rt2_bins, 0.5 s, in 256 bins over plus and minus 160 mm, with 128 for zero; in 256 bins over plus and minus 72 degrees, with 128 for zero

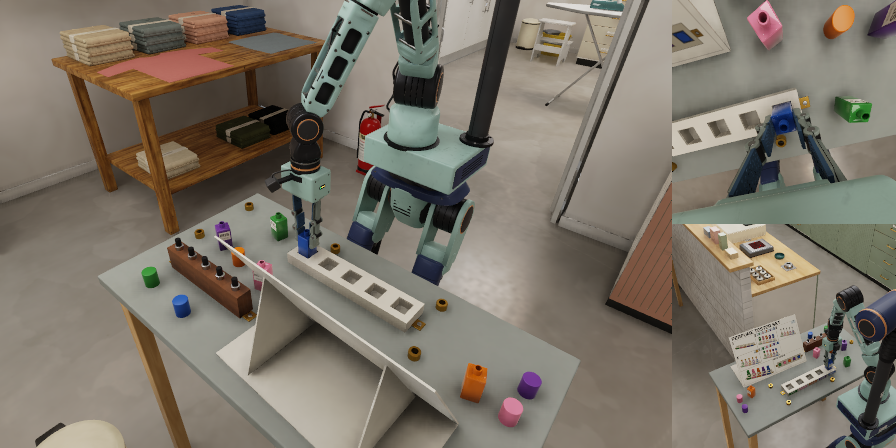R 401 -36 78, 0 0 -100, 1 -100 0, 32. Base. Camera 994 540 701, -63 -52 -58, -65 76 2

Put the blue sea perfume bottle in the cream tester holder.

0 128 128 119 128 128 128 214 128 128 128
